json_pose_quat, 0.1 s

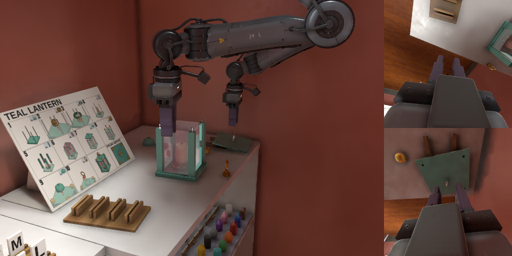R 221 -311 103, 2 0 -100, 12 -99 0, 36. L 202 290 244, 0 0 -100, 22 -98 0, 24. Base. Camera -208 1074 522, 39 -87 -30, -91 -40 0
{"right": {"position": [0.221, -0.311, 0.103], "rotation": [0.002, 0.998, 0.062, 0.009], "gripper": 0.036}, "left": {"position": [0.202, 0.290, 0.244], "rotation": [0.001, 0.994, 0.110, -0.001], "gripper": 0.024}, "base": [0.000, 0.000, 0.000]}

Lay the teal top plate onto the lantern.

{"right": {"position": [0.212, -0.309, 0.093], "rotation": [0.006, 0.997, 0.061, 0.055]}, "left": {"position": [0.201, 0.290, 0.244]}}
